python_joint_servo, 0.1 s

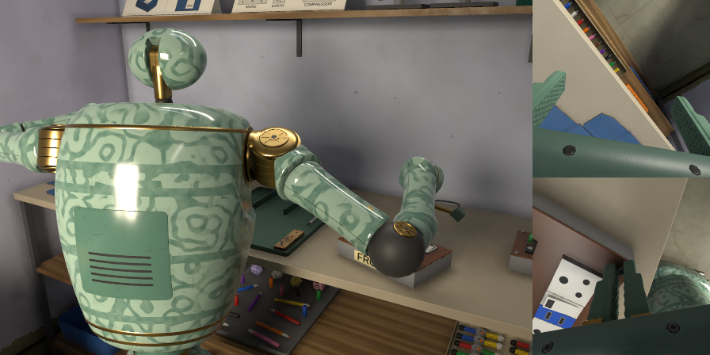R joints -50 43 70 127 116 -123 -60, 201 -545 61, 0 -1 -100, -100 -8 0, 7. L joints 84 74 -67 120 128 -119 107, 437 351 125, -1 0 -100, -37 93 0, 110. Torso joints 213. Base. Camera -817 -398 595, 93 18 -31, 18 -98 -2
right.servo_j([-0.878, 0.750, 1.218, 2.212, 2.026, -2.144, -1.053])
right.gripper.move(0.007)
left.servo_j([1.469, 1.291, -1.163, 2.101, 2.236, -2.076, 1.873])
left.gripper.move(0.110)
torso.move(0.213)
base.move(0.000, 0.000, 0.000)

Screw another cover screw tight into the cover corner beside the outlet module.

right.servo_j([-0.885, 0.758, 1.216, 2.209, 2.033, -2.140, -0.524])
right.gripper.move(0.000)
left.servo_j([1.469, 1.290, -1.163, 2.099, 2.236, -2.075, 1.871])
